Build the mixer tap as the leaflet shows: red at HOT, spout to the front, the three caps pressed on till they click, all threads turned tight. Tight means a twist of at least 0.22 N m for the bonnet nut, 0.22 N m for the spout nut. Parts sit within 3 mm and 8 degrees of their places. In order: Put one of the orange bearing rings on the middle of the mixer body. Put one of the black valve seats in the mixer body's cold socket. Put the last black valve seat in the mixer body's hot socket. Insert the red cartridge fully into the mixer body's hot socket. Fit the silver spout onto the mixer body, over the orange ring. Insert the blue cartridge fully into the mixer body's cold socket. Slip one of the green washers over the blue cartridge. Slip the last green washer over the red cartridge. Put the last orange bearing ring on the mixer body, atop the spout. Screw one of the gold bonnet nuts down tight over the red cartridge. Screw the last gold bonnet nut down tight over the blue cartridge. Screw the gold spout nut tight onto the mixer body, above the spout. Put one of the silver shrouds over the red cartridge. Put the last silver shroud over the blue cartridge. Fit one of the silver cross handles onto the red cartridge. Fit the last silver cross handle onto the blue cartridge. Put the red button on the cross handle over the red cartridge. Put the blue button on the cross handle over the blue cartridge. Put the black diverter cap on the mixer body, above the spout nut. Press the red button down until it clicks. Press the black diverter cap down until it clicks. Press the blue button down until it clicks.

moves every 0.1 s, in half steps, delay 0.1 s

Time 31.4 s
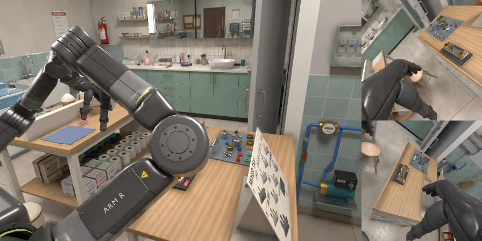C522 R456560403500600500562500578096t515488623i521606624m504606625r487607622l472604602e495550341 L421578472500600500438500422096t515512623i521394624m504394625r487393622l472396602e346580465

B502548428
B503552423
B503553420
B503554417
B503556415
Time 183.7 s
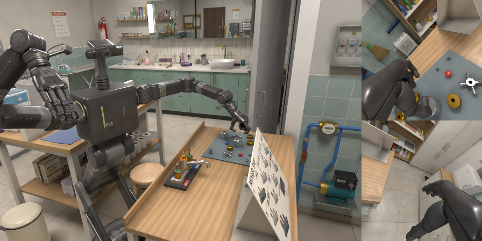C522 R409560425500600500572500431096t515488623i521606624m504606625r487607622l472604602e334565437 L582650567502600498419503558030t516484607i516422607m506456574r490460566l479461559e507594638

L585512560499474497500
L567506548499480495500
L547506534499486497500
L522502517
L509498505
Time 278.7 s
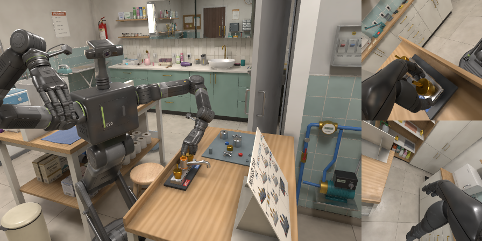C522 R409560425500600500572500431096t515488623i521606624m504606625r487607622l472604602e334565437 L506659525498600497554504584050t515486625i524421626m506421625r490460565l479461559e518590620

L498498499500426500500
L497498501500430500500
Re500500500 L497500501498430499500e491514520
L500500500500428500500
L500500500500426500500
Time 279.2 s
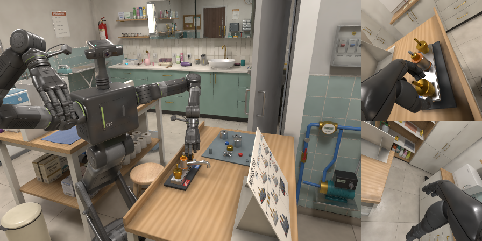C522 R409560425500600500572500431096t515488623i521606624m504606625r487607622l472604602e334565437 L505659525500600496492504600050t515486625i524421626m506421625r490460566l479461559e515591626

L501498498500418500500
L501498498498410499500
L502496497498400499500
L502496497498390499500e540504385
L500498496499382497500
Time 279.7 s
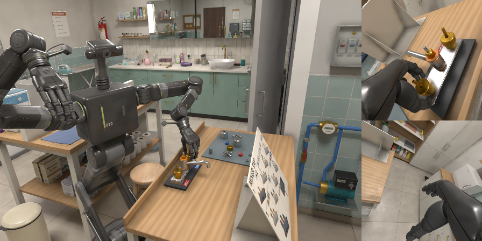C522 R409560425500600500572500431096t515488623i521606624m504606625r487607622l472604602e334565437 L505659525502600497434504575050t515486625i524421626m506421625r490460566l479461559e520594613

L500498496501380498500
L499500497501388498500e515516349
L500500500503406499500e506492381
L501500503503434499500e497478413
L501498503503464499500
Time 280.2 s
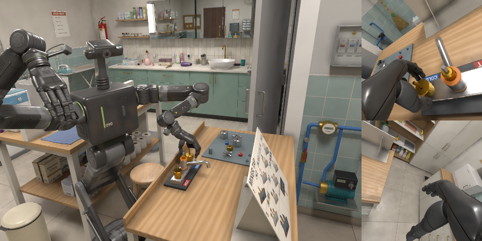C522 R409560424500600500572500431096t515488623i521606624m504606625r487607622l472604602e334565437 L505659524505600500400505494050t515486625i524421626m506421625r490460566l479461559e524594583

hold
hold
hold
Lt500497500i500503500m500503500e499492497
L500500500499502502500t500491500i500509500m500509500
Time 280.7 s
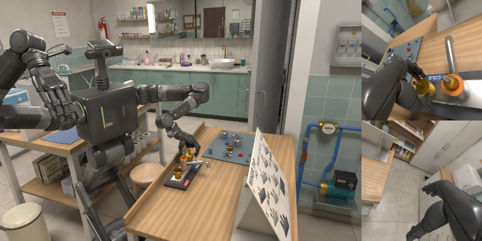C522 R409560424500600500572500431096t515488623i521606624m504606625r487607622l472604602e334565437 L505659525505600501401505488049t515485625i524421626m506421625r490460566l479461559e524593581

Lt500495499i500503499m500503499
L501500503t501478495i499511498m500510497r500499498l500500498
L501500503t500497500i500504500m500501500r499500500l500500501e500494500
Lt500501500i500499500m500500501l500500501
Lt501481495i499508498m500509497r500500499l500500499
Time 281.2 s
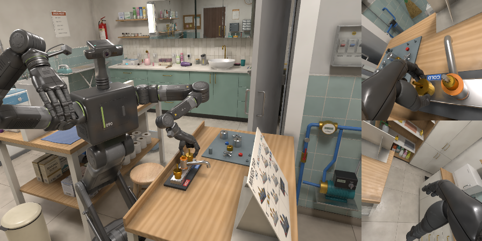C522 R408560424500600500572500431096t515488623i521606624m504606625r487607622l472604602e334565437 L505659524505600500401505489036t515478624i524428625m506427625r490460565l479461559e524591581

Lt504462485i498518495m499519493r500500497
Lt505453478i498523493m499523490l501500497
L501498503500504500500t505455479r500500497l501499497
L501498503500524500500i497523493m500523491r500500497e501482519
L502498504500550500500t504460482i497520494m500521492l500500498
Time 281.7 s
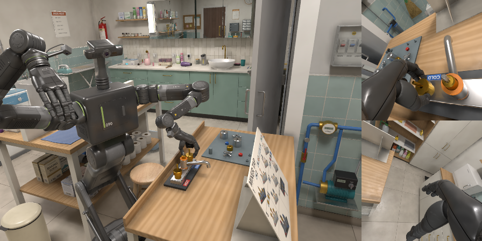C522 R408560424500600500572500431096t515488623i521606624m504606625r487607622l472604602e334565437 L505659524504600500400504494032t516475624i525429625m505428625r490460561l479460556e524590582

L502500504500580500500t503465486i497517495m500518494r500500497l500500498
L502500504500600500500t502470490i498514497m500515495l500500498
L502500504500610500500t501475492i498512497m500512496r500499497l500499498
L502500504500612500500t501479494i499510498m500511497l500499498
L503500502497610501500t500481495i499509498m500509497
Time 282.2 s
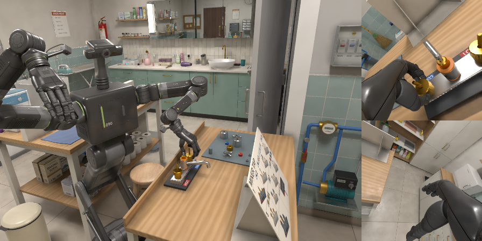C522 R408560425500600500572500431096t515488623i521606624m504606625r487607622l472604602e334565437 L505659525503600498418504557033t516476624i524429625m506428625r490460558l478460553e522588608

Re500502500 L503500502499606502500t500482495r500499499l500499499e462498607
L503500502497594501500t500479494i499510498m500510497l500499499
L502500501497580501500t500475493i498512497m500512496r500499499
L502500501499572502500t501470490i498515496m500515495r499499499
L503500499500568500500t501469489i498516496m500516495r499498499
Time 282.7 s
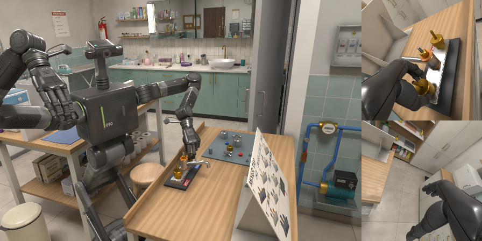C522 R408560425500600500572500431096t515488623i521606624m504606625r487607622l472604602e334565437 L505659525500600496486504599033t516476624i524429625m506428625r490458556l478458551e515587624

L503500499500564500500
L503500499498564499500e506508490
L503500499500564500500t501471490i498514496m499515495e510526487
Re500500500 L503500499500574500500t501472491i498513497m499514495e513538477
L504500498500584500500t500474492i498512497m500513496e518538460
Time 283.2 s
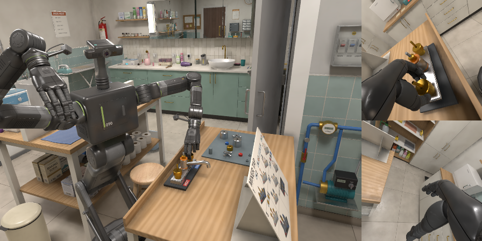C522 R408560425500600500572500431096t515488623i521606624m504606625r487607622l472604602e334565437 L505659525499600497538503593032t516476624i524429625m506428625r490457556l478458551e517589622

L502500497499588502500t500476492m500512496
L501500498499582502500t499477493i499511497
L501500498499576502500m500511497
L501500498500572500500
L499500497500566500500t498476493i499512497m500512496
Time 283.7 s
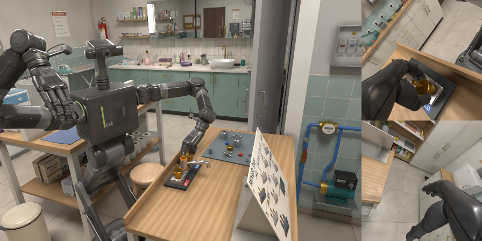C522 R409560425500600500572500431096t515488623i521606624m504606625r487607622l472604602e334565437 L505659525496600498585505552033t517476624i524429625m506428625r490457556l478458551e522594609

L499500497501556498500t498475493
L498500499500546500500t497475492e509498452
L498500499500542500500t497474492
L498498499500534500500t496475492
Lt496474492i498513497m500512496
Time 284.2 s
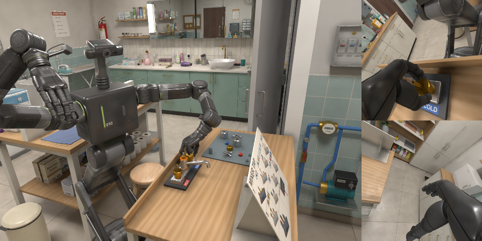C522 R409560425500600500572500431096t515488623i521606624m504606625r487607622l472604602e334565437 L505659524495600499598505517033t519476624i524429625m506429625r490457556l478458551e524594599

L500500500503508499500
hold
Lt494473491
L497498501500504500500t495469489i498516496m500514495
L498500499500510500500t496463485i498519495m500518493
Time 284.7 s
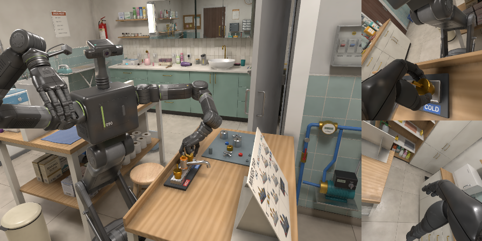C522 R409560425500600500572500431096t515488623i521606624m504606625r487607622l472604602e334565437 L506659525495600500599504514032t519476624i523429625m506429625r490457556l478458551e524594598

L498500499500516500500t496462484i498520494
L498500499500524500500
L498498499500530500500
L498498499500530500500t495464486i498519495m500517494
L498500499500524500500t494466487i498518495m500516494
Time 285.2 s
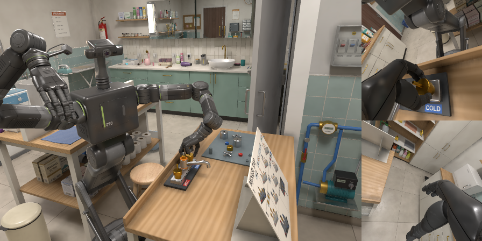C522 R409560425500600500572500431096t515488623i521606624m504606625r487607622l472604602e334565437 L506659524495600501600505497032t519476624i523429625m506429625r490457556l478458551e524595593

L497500501500516500500t493468487i499517495m500515494
Lt492469489i499516496m500514495
Lt491471489i499515496m500513495
hold
Lt491472490
L499498502500504500500t491471489
L500498500500510500500t491470489m500514495
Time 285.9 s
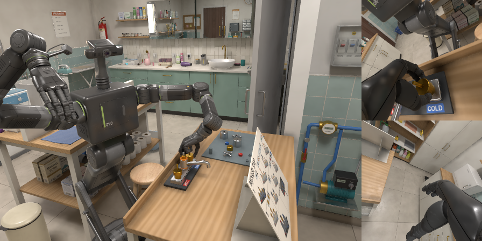C522 R409560425500600500572500431096t515488623i521606624m504606625r487607622l472604602e334565437 L505659524496600501600505492032t519476624i524429625m506429625r490457556l478458551e524595592

L498500499500516500500t490470489e501492482
L498500499500520500500
L498498499500522500500
L498498499500520500500
L498500499500516500500
